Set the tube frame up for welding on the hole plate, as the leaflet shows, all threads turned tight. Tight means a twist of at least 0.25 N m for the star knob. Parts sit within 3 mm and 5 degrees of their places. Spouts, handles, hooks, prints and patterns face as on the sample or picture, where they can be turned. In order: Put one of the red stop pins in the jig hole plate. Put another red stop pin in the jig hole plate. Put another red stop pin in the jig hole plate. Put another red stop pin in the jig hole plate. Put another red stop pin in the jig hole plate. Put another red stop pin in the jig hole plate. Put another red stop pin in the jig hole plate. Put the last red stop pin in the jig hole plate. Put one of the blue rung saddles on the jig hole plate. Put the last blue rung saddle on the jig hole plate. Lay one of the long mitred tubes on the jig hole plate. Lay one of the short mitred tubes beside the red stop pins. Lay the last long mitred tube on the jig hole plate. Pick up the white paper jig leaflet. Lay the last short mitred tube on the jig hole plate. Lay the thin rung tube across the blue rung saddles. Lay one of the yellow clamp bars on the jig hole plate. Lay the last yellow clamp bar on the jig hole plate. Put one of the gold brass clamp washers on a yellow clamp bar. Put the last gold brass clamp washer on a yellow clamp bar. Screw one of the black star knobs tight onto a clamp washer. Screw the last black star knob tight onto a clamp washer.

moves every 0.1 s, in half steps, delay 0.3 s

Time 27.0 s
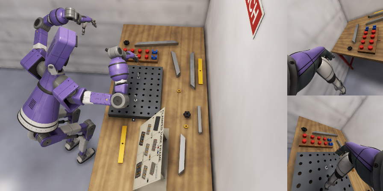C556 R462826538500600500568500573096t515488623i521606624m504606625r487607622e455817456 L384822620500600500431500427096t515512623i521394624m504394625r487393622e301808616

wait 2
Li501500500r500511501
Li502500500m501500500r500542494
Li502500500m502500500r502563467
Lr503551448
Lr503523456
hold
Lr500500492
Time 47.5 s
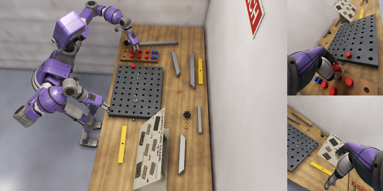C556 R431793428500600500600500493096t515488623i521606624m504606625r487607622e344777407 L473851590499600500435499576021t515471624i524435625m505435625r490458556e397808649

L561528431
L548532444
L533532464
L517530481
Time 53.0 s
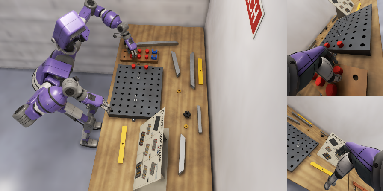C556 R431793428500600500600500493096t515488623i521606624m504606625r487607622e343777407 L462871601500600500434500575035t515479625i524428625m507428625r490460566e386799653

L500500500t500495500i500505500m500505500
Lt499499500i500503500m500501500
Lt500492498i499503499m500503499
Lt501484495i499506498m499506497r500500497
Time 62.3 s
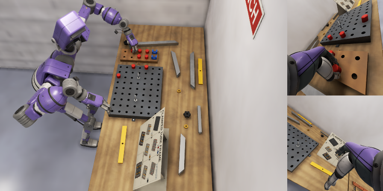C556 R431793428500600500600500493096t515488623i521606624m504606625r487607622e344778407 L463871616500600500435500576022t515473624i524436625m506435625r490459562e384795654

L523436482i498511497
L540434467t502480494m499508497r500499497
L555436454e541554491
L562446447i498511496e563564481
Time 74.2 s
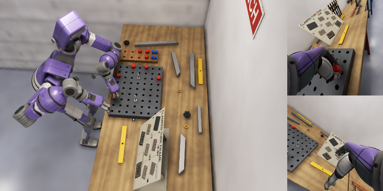C556 R431793428500600500600500493096t515488623i521606624m504606625r487607622e344777407 L436863497500600499435500576021t515473624i524437626m506436625r490457556e433841586

L498512500
L498510500
L500510500
L502510500
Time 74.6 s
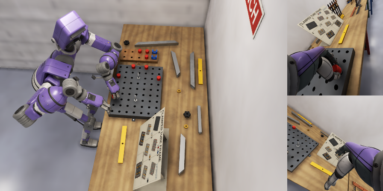C556 R431793428500600500600500493096t515488623i521606624m504606625r487607622e344777407 L436865497500600500435500576021t515473624i524437626m506436625r490457556e432842587

L500512500
L500512500
L500512500t503480494m500509496
L500510500
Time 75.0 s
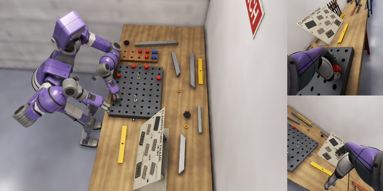C556 R431793428500600500600500493096t515488623i521606624m504606625r487607622e344777407 L436867497500600499435500576021t515473624i524437626m506436625r490457556e431843587

L500508500
hold
hold
L500500500t502488497i499507498m500505498
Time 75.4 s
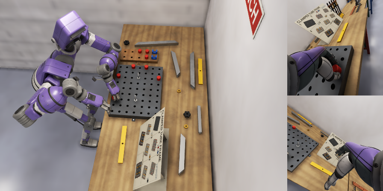C556 R431793428500600500600500493096t515488623i521606624m504606625r487607622e344777407 L436869497500600499435500576021t515473624i524438626m506436625r490457556e430844588

L500498500t500498500i500501500m500501500
L500492500t500501500i500499500m500499500
L500484500t500501500i500499500m500499500
L500468500t500501500i499498500m500498500
L500456506t500502500i500497500m500498500
L508450522t500507500i500491500m500493500r500501503
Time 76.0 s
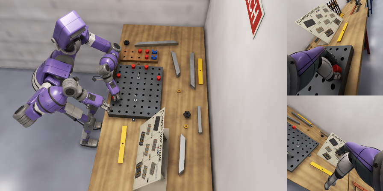C556 R431793428500600500600500493096t515488623i521606624m504606625r487607622e344777407 L436868497500600500435500576024t515475625i524436626m506435625r490457556e431844588

L515448541t500511500i500487500m500488500r500502506
L523458565t500508500r500503507
L530466584r500501506e498468586
L535478598r500500504
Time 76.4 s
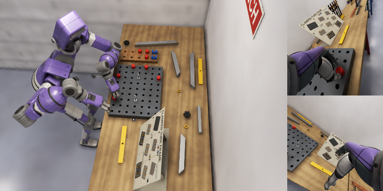C556 R431793428500600500600500493096t515488623i521606624m504606625r487607622e344777407 L438858501500600499435501576039t515481625i524427626m506427625r490458559e433840589

L538488606r500500503
L538494610
L538496610
L540496607
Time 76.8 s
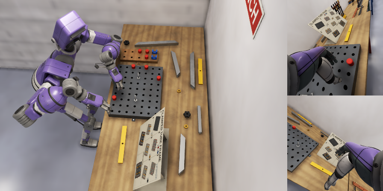C556 R431793428500600500600500493096t515488623i521606624m504606625r487607622e343777407 L444853520500600499435501576049t515486625i524421626m506422625r490460565e430834609

L540498609
L538498608
L538498610502500500500
L538498610
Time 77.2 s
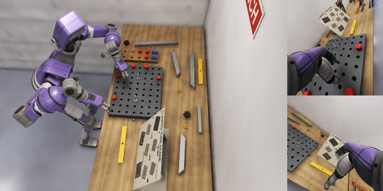C556 R431793428500600500600500493096t515488623i521606624m504606625r487607622e343777407 L452852543500600499435501576049t515486625i524421626m506422625r490460566e417825631

L540498609
L540500607
L540500609
L538506610
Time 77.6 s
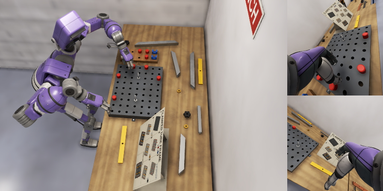C556 R431793428500600500600500493096t515488623i521606624m504606625r487607622e343777407 L459852562500600500435500576049t515486625i524421626m506422625r490460566e403814645

L538514610
L538520606
L538524606
L533528598
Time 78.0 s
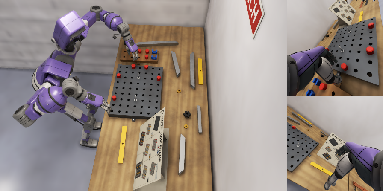C556 R431793428500600500600500493096t515488623i521606624m504606625r487607622e343777407 L467852584500600500435500576049t515486625i524421626m506422625r490460566e394805650

L530534588
L525538568e506506498
L518538549
L510530529
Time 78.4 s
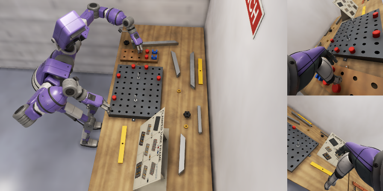C556 R431793428500600500600500493096t515488623i521606624m504606625r487607622e343777407 L475858608500600500435500576049t515486625i524421626m506422625r490460566e392804651

L505524514
hold
L500504500
hold
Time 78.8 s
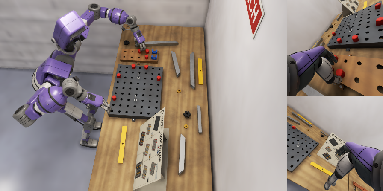C556 R431793428500600500600500493096t515488623i521606624m504606625r487607622e343777407 L478864615500600500435500576049t515486625i524421626m506422625r490460566e393806651

hold
L500508500t500495500i500506500m500505500
L498518500
L498526500t500495500i500507500m500505500
L500530500t500495500i500507500m500505500
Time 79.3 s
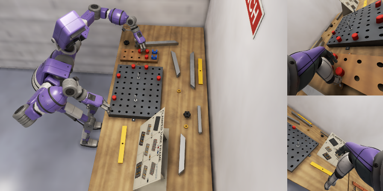C556 R431793428500600500600500493096t515488623i521606624m504606625r487607622e343777407 L478866615500600500435500576047t515485625i524423626m506423625r490460566e393806650

L500526500t500496500i500507500m500505500
L500520500t500495500i500508499m500505500
L500510500t500495500i500508499m500505500
Lt500495500i500502500m500505500
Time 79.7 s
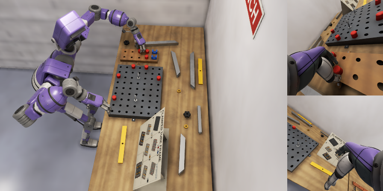C556 R431793428500600500600500493096t515488623i521606624m504606625r487607622e343777407 L478871615500600500435500576034t515479625i524431626m506429625r490460566e394808650

Lt500495500i499500500m500505500
Lt500498499i499503499m500501499
Lt501492498i499507498m500504498r500500499
Lt501486496i499510497m499507497r500500497
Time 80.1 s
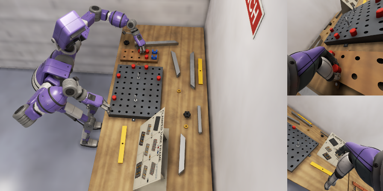C556 R431793428500600500600500493096t515488623i521606624m504606625r487607622e343777407 L478873615500600500435500576024t515474625i524435626m506434626r490460566e394809650

hold
L500498502t501486496m500507497r500500497
L500492502i498509497r500500497
L500484502t501486496i498510497m500507497
L500468500t501484496i498511497m500508497r500500497
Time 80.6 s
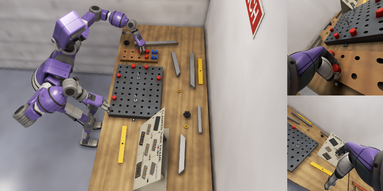C556 R431793428500600500600500493096t515488623i521606624m504606625r487607622e343777407 L478873615500600500435500576021t515472624i525437625m506435625r490460562e394809650

L500456498t502482495m500509497
L501446488t502481495i498512497r500499497
L500446474t502481494
L502448450i497511496r500499498
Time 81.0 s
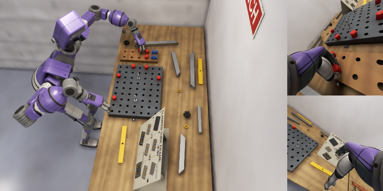C556 R431793428500600500600500493096t515488623i521606624m504606625r487607622e343777407 L478867615500600500435500576021t514472624i525438625m506435625r490460559e393807650

L505452427
L507458407t503481494r500499499
L511462397
L512470393e554528472
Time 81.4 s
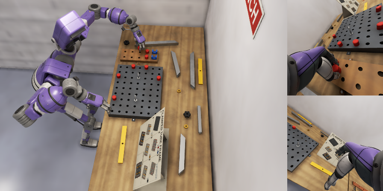C556 R431793428500600500600500493096t515488623i521606624m504606625r487607622e343777407 L478857606500600500435500576021t514472624i524438626m507435625r490459557e395806650

L514474391t504481494r499499499e562526465
L516476393
L518478390
L520488390
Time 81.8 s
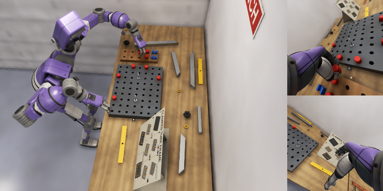C556 R431793428500600500600500493096t515488623i521606624m504606625r487607622e344777407 L481850584500600500435500576021t514472624i524438625m507435625r490458556e406812644

L522496388
L526504390
L526506394
L530508392
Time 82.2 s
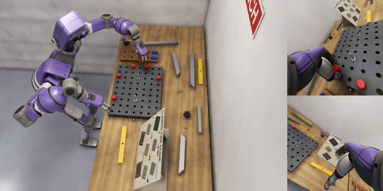C556 R431793428500600500600500493096t515488623i521606624m504606625r487607622e344777407 L485848559500600500435500576021t515472624i524437626m507435625r489457555e421818632

L532506391e558506416
L534508393
L537506395
L539508395
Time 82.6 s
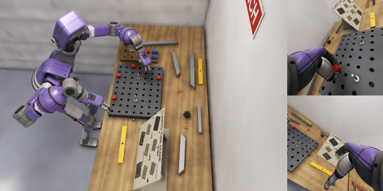C556 R431793428500600500600500493096t515488623i521606624m504606625r487607622e344777407 L491849539499600500435499576021t515472624i524437626m507435625r489457555e434821615

L541508395
L543510397
L545514401
L545522406
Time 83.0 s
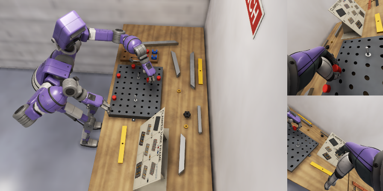C556 R431793428500600500600500493096t515488623i521606624m504606625r487607622e344777407 L499851517499600500435499576021t515472624i524437626m507435625r489457555e443821595

L542528419
L533534435
L523536458
L513532479
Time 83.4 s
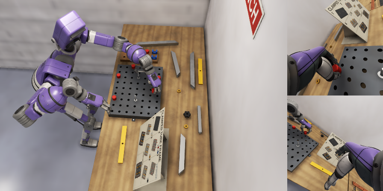C556 R431793428500600500600500493096t515488623i521606624m504606625r487607622e344777407 L508855498499600500435499576021t515472624i524437626m507435625r489457555e446818573

L506524494
hold
hold
hold
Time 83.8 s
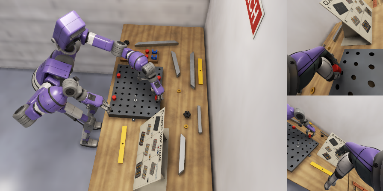C556 R431793428500600500600500493096t515488623i521606624m504606625r487607622e343777407 L511862492500600500435500576021t515472624i524437626m507435625r489457555e445818564

L502502500
hold
L502504500
L500508500
